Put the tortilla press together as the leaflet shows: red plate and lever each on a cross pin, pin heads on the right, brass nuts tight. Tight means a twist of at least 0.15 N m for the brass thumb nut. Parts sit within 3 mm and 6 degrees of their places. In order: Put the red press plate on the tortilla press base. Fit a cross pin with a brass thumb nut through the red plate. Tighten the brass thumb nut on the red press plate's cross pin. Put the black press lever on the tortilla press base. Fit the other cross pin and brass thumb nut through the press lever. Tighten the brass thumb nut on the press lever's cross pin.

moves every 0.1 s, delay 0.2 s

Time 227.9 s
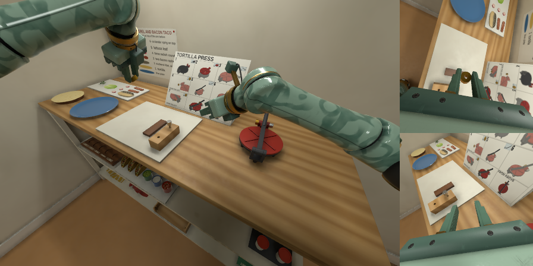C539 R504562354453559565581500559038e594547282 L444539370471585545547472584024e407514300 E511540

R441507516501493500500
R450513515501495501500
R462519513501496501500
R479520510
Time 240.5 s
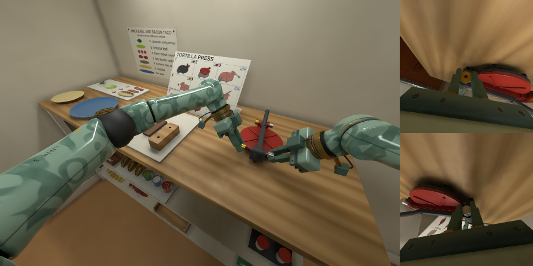C539 R561590325459579545460528413019e630550245 L539590334551577463543513589024e451549313 E511540

hold
hold
R498499500505501497500 L502499499
R497499501510501494500 L504499498500501501500
R498499502516501491500 L505499497
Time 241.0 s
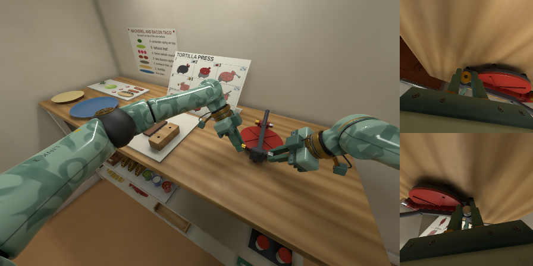C539 R561590326459580545459528413019e630550246 L539590334552577463543513589024e451549313 E511540

R500499502522500489500 L505499497
R500499502527500487500 L504499497
R500498501530501486500 L503499498
R500498501529501486500 L503500498
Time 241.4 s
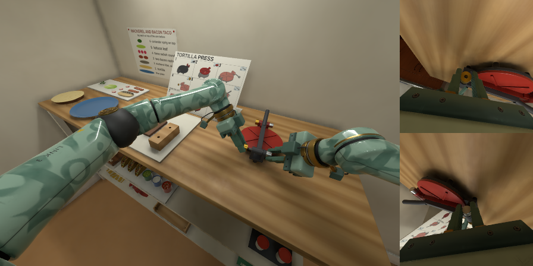C539 R560589327469571563464552423019e630553244 L541590333550578463544514589024e454548312 E511540

R500497501525500488500 L504500498
R499497500519499491500e498514493 L504499498
R499498500513500494500 L503499498
R499499500507500497500
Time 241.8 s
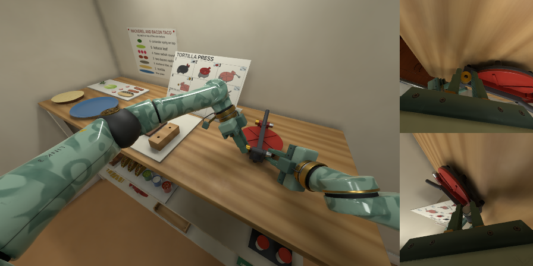C539 R560589327481544588477585452019e630562239 L543590332550578463544514589024e455549312 E511540

hold
hold
R499500499492499503500 L502499499507499496500
R499501499483499507500 L502499499516499492500
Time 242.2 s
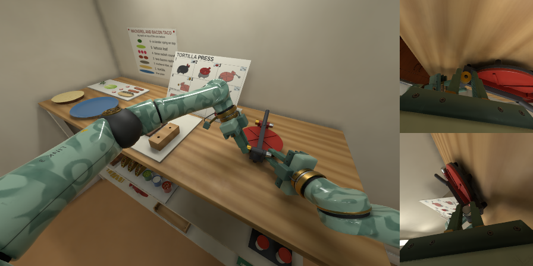C539 R560589327484534593482591463019e630565237 L544590332550578463544514589023e455548312 E511540

R498502500474500512500e502472513 L501500501525500488500e463505503
R498503499467501516500 L502500502531501485500
R498503498462501518500 L502500502535501483500
R497502498461501519500 L501499502536501483500
